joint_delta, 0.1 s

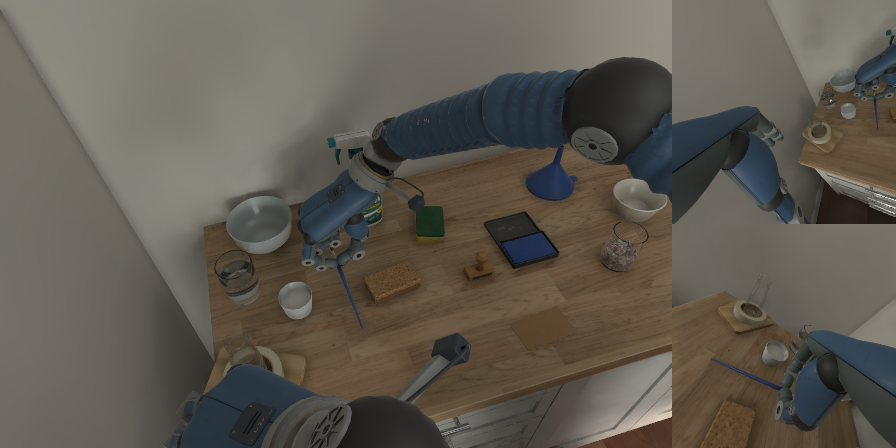R joints 111 8 -17 59 -115 48 80, 865 -376 963, 0 0 -100, 72 69 0, 0, tips 30 62 176, 33 86 178, 11 72 102, -18 68 91. L joints 142 16 48 111 91 50 -91, 657 45 1205, 0 0 -100, -100 0 0, 154, tips 26 17 196, 37 -167 198, 7 -168 200, -22 -169 194. Torso joints 352. Camera 472 138 1775, 41 -55 -73, -86 -51 -10

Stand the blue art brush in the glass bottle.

R523496506528506484463500t501505498i501495497m500500500r500500500 L500500500501500500500500
